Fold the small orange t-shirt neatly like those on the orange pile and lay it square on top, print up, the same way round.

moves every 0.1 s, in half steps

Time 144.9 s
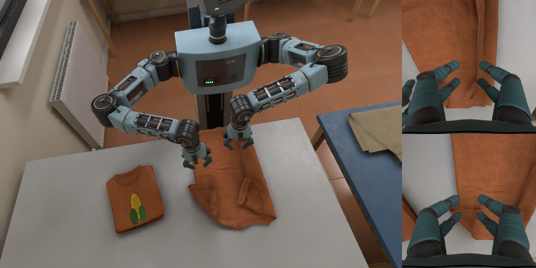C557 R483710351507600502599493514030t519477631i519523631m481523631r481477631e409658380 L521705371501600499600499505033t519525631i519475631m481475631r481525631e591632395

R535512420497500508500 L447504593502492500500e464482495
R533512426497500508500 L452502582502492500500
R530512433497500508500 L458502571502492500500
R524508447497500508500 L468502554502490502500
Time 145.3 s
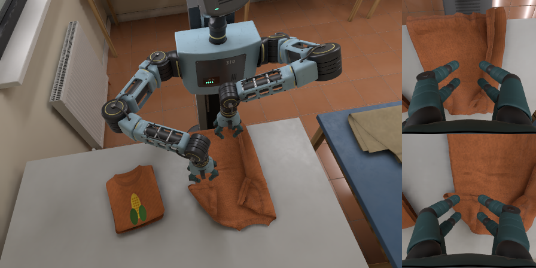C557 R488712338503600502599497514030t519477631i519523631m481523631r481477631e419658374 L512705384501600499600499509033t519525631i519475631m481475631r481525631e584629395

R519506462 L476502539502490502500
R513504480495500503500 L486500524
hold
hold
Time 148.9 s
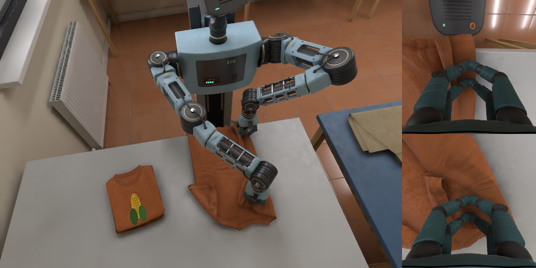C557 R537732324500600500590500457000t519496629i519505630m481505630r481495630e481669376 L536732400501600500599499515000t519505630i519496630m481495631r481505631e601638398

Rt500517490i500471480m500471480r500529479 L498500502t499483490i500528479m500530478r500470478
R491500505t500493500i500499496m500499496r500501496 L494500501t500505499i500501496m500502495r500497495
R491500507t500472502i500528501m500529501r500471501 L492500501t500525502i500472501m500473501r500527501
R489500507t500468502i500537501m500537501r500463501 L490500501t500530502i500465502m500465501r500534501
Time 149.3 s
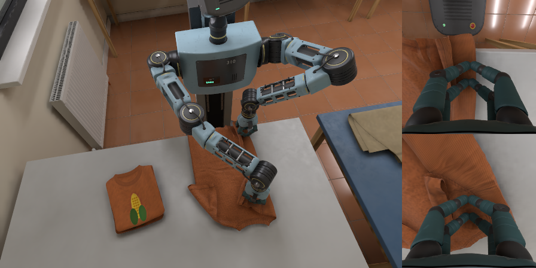C557 R536733324500600500590500457004t519488630i519508629m481509629r481491629e479669375 L536732400501600500599499515003t519513630i519493629m481491630r481508630e600638398

R489498507t500467500i500535502m500540500r500460500 L490500501t500526501i500468502m500462500r500531501
R487500506t500475498i500526499m500532497r500468497 L490500501i500477499m500470497
R487502506t500482497i500518498m500522496r500478496 L490502499i500484498m500479496r500507499
R489500507t500493499i500513498m500514497r500488497 L488500498t500502500i500489498m500487497
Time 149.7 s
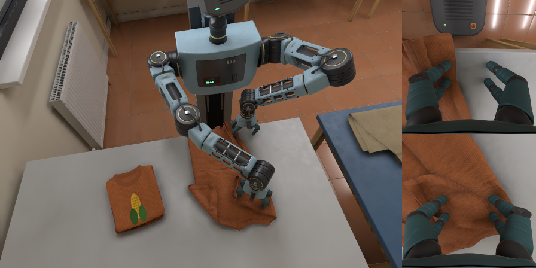C557 R535732325500600500590500457075t519453630i519544631m481549629r481451629e476669373 L534733400501600500599499515062t519538631i519460631m481454629r481538631e599638397

R489500507t500505501i500498500m500496501r500506501 L490500501m500494499
R491498507t500517501i500478500m500475502r500525502 L490498501m500499500
R489498507t500527498i500461494m500458497r500541497 L490500501i500504501m500503501
R489498507t500531494i500454487m500452489r500546489 L490500501i500506501m500509502
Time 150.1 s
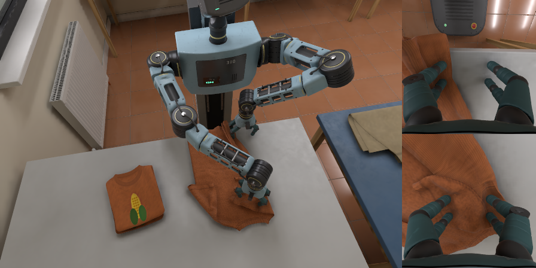C557 R533732325500600500590500457060t519461630i519537631m481541630r481460630e473669372 L533733400501600500599499515069t519539631i519454630m481449628r481539631e597638396

R489500507t500522495i500469490m500468491r500531491 L490500501i500507501m500511502
R489500507t500512498i500487497m500487497r500513497 L490500501m500509502
R489498507t500503502i500501504m500499502r500501502 L490500501i500504501m500506501
R491498507t500500503i500504505m500502503r500498503 L490500501m500504501
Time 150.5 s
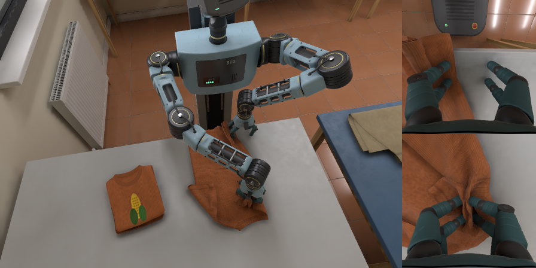C557 R532733326500600500590500457005t519485627i519506625m481510626r481490626e470669371 L531733399501600500599499515062t519539631i519461631m481459631r481539631e596638395

R489498507i500504504m500503503r500497503 L490500501m500504501
R489500507i500504503m500504503r500496503 L490500501
R489500507t500500501i500503502 L490500501
R489500507t500499501m500503501r500497501 L490500501i500499500
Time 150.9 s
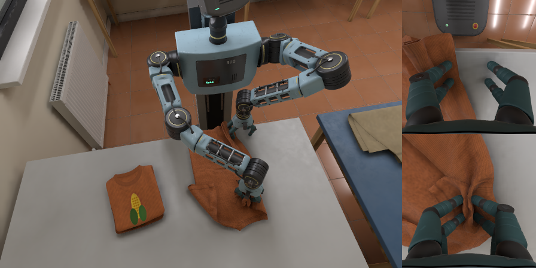C557 R531732327500600500590500457011t519485629i519511629m481514629r481486629e468668370 L530732399500600500599499515059t519539631i519463631m481463631r481539631e595638394

R489500507i500502501m500502501r500498501e490496497 L490500501i500498500m500499500
R491500507r500498501e492492497 L490500501
R491500505m500501501r500498501 Lm500498500
Ri500501501 Li500498500m500497500
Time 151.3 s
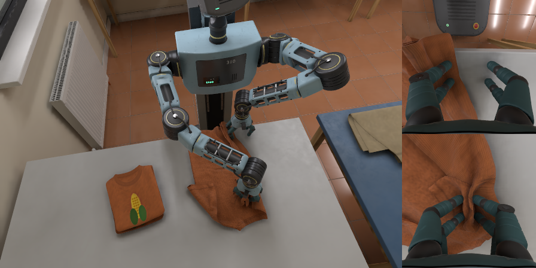C557 R529732327500600500590500457013t519484630i519513630m481517630r481484630e466667370 L529732399500600500599500515060t519539631i519462631m481463631r481539631e594639394

Rt500499501r500498501 Li500497500
Rm500501500 Lm500497500
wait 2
Lm500498500
Rm500499500
Lm500498500
R500500502 L500500500
R502500500 L504500501500500498500
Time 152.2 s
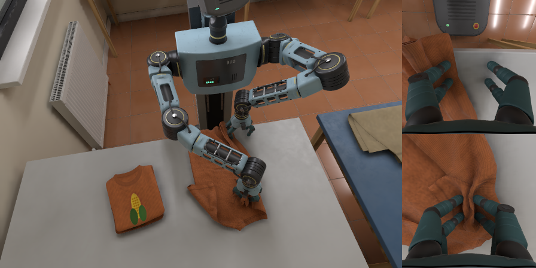C557 R529732327500600500590500457014t519483631i519514631m481517631r481483631e466667370 L528732399500600500599500515062t519539631i519460631m481461631r481539631e594639394

R504500501 L510498503501500496500
R506500499 L514498504499500494500
R510500499t500501500 L518498504499500492500i500501500
R512500498 L520498505501500490500
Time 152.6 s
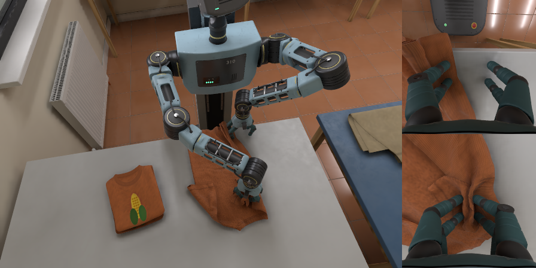C557 R530732327500600500590500457014t519483631i519513631m481516630r481483631e467667370 L530732399503600500599497515063t519539631i519459631m481459631r481539631e594638394

R514500498 L522496505501500490500m500501500
R512500498r500501500 L522496505501500490500
R512500498 L522496503501500490500i500502500m500502500
R512500498 L522498503501500490500
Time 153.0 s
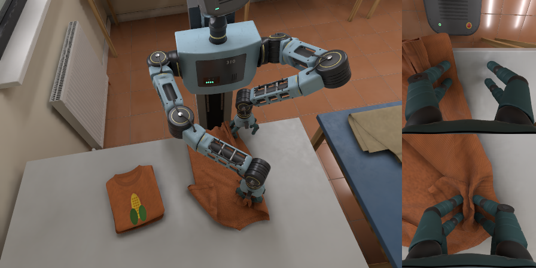C557 R532732326500600500590500457013t519484631i519513631m481516630r481483631e471668371 L534732400508600501599492515062t519539631i519460631m481459631r481539631e594637395

R512500498 L522498503501500490500
R514500498 L522498505501500490500m500502500
R512500498 L522496505501500490500e497488504
R512500498 L522496505501500490500
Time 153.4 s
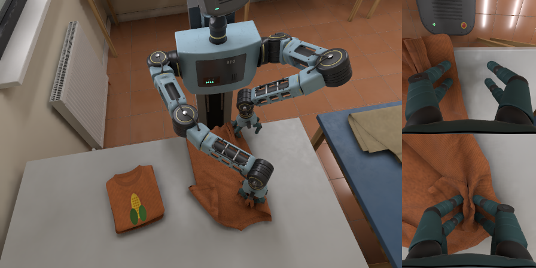C557 R534732326500600500590500457013t519484631i519514631m481516630r481483631e475668373 L537731400512599502598488515062t519539631i519461631m481460631r481539631e595636396

R512500498 L522496505502500488500i500501500
R512500498 L522498505501500490500
R510500497 L520498505501500490500
R510500499 L518498504501500492500
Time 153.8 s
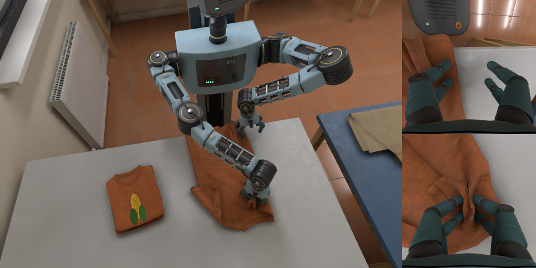C557 R536732325500600500590500457013t519484631i519513631m481516630r481483631e479668375 L541731401518598502597482515061t519539631i519461631m481461631r481539631e595635396

R508500499 L514498504501500492500
L510498503m500502500
hold
R500500502
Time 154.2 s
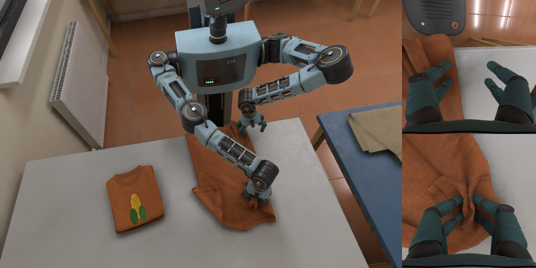C557 R538732324500600500590500457013t519484631i519513631m481516630r481483631e482668376 L543730401521598503597479515061t519539631i519461631m481462631r481539631e595634396

hold
hold
Lm500500499
hold
hold
Lm500499500
Lm500499501
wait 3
R497492504 L500496500
R497484504 L500492500
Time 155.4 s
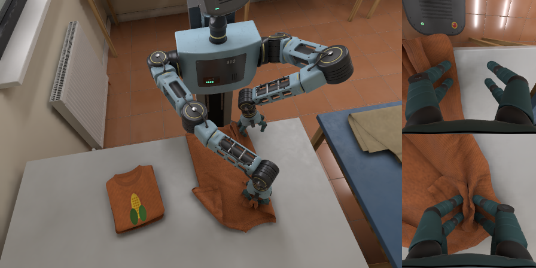C557 R538732324500600500590500457014t519484631i519514631m481516630r481483631e482668376 L544730401521598503597478515061t519539631i519461631m481461631r481539631e595634396

R495470505 L500484502
R491458507 L500478502
R486446510 L498472502i500499500
R480440511 L498468500
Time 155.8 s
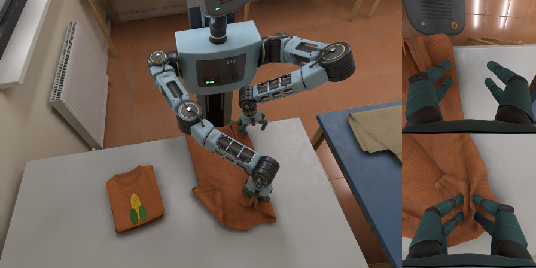C557 R537725325500600500590500457014t519484631i519514631m481516630r481483631e478665374 L544727401521598503597478515061t519539631i519461631m481461631r481539631e596633398

R471440516 L498466500
R465442519 L498466498
R457450518502494500500 L498466498499500504500
R453456518502488500500 L499466496499500508500
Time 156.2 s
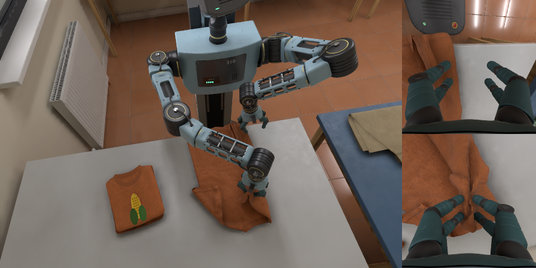C557 R532717327500600500591500458014t519484631i519514631m481516630r481483631e469661370 L544721401520598503597479515062t519539631i519461631m481461631r481539631e598631400

R449464515502484500500e437476487 L499466496499500510500
R447468515500482500500t500495500i500507500m500505500r500496500e437478487 L499468492498500512500e532492529
R443472514500482500500t500483500i500519500m500517500r500484500 L499468490498500512500
R440472514500482500500t500476500i500526500m500524500r500476500 L498468488496500512500
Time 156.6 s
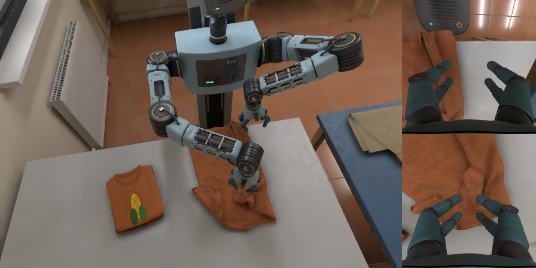C557 R523712330500600500595500467034t519474631i519524631m481525631r481475631e458658368 L544716399514599502598486515062t519539631i519461631m481461631r481539631e604629405

R436476513502482500500m500520500 L496468485498500512500
R432478511502480500500m500512500 L496470483498500512500
R428482510502480500500 L495470481498500512500
R426484508502482500500 L495470481498500512500
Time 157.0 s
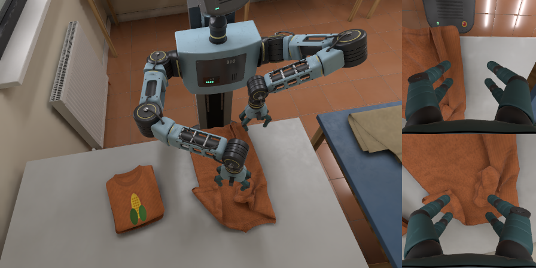C557 R513708331500600500597500478064t519460631i519540631m481540631r481460631e446656367 L543711396507600501599493515062t519539631i519461631m481461631r481539631e608629409

R426486508500484500500 L495472481498500512500
R432490507500484502500 L497476481499500510500
R445494506500488502500 L496480485499500508500
R457498504502490502500e467494507 L498486488
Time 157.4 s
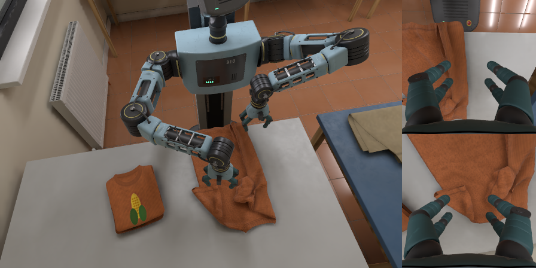C557 R502707332500600500599500486065t519459631i519541631m481541631r481459631e436656368 L542707393501600500599499515062t519539631i519461631m481461631r481539631e612630412

R473498502 L499492494497500504500
R486498502 L498496498
hold
L500498502500500500500
hold
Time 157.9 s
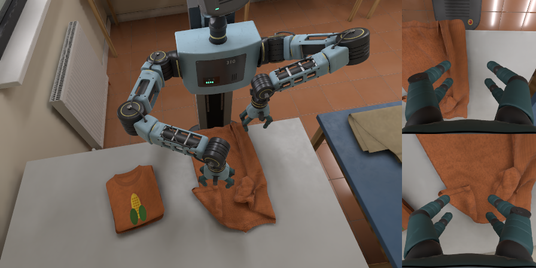C557 R500707332500600500599500488065t519459631i519541631m481541631r481459631e433655369 L542707392500600500599500515062t519539631i519461631m481461631r481539631e612631412

hold
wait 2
R495500503t500512500i500488500m500488500r500512500 L499500492500494500500t500488500i500512500m500512500r500488500
R492500503500498500500 L499498478500488500500
R486500502500496500500t500512500i500488500m500488500r500512500 L498496457500480500500t500488500i500512500m500512500r500488500e488496488
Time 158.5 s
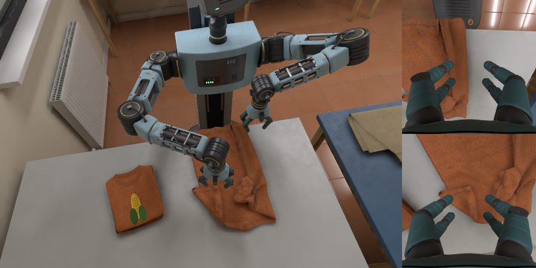C557 R500707332500600500599500488049t519468631i519533631m481534631r481466631e433655369 L542707391500600500598500517046t519531631i519468631m481468631r481532631e612631412

R479500503500494500500t500501500i500496500m500496500r500504500 L496496441500472500500t500496499i500505499m500506499r500494499e480494483
R475498503500492500500t500508499i500488498m500488498r500512498 L494494426498466500500t500487497i500519495m500519495r500481495
R471498504500492500500t500505500i500496500m500495500r500505500 L492494416498460500500t500496499i500506499m500506499r500494499
R469498504500492500500i500496500m500496500r500505500 L490494410498456500500t500489497i500517495m500517495r500483495
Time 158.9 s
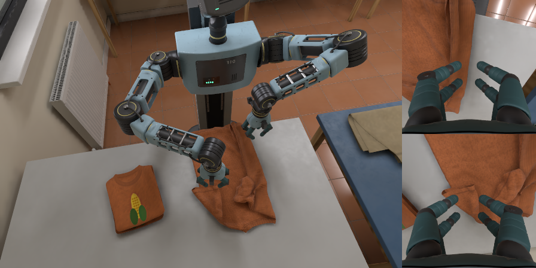C557 R496707332500600500600500492032t519476631i519524630m481524630r481476630e430656370 L541706380500600500594500534021t519520629i519482629m481482629r481518629e609630409

R469500504500492500500t500509498i500487497m500487497r500513497 L489496408498454500500t500504502i500494502m500494502r500506502
R469500504500490500500t500501500i500499500m500499500r500501500 L487498407498454500500t500505502e457502462
R469498504500490500500r500498501 L484498409498454500500r500510503e451502461
R469498504500490500500t500496501 L482498409498454500500e451502463
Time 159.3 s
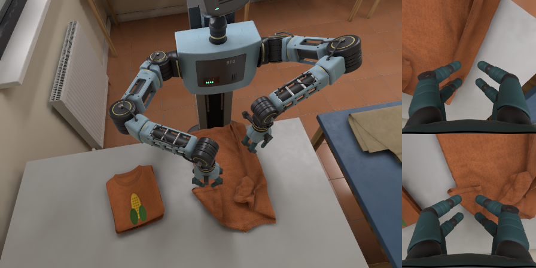C557 R491707332500600500600500497025t519479631i519520630m481520630r481480630e426656371 L539706365501600501582499557029t519523631i519478631m481478631r481522631e602631403

R467498503500492500500i500503501m500503501 L480498410498454500500e449506463
R469498504500492500500 L480498412498454502500e447510462
R469498506500490500500 L478500414498454502500
R469500506500490500500 L477504418496454501500
